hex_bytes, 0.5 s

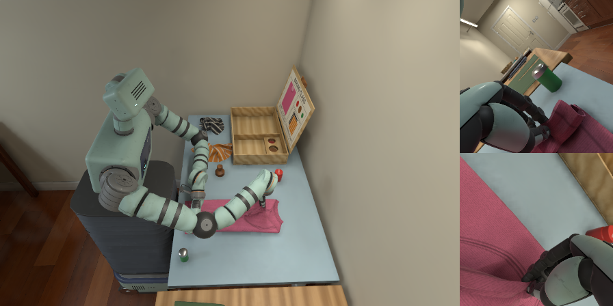R 162 977 673, 9 92 -38, 5 38 93, 0, tips 8 39 102, 18 41 103, 4 48 105. L -128 1012 591, 1 93 -37, -4 37 93, 0, tips 14 -38 102, 19 -48 105, 3 -45 103. Base. Camera 1042, 1 70 72, 100 -2 0

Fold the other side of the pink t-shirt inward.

8109A18798DB837868FFF8008008008008008008008008007FE86F8318BD8047FCFFF800800800800800800800800800800800800
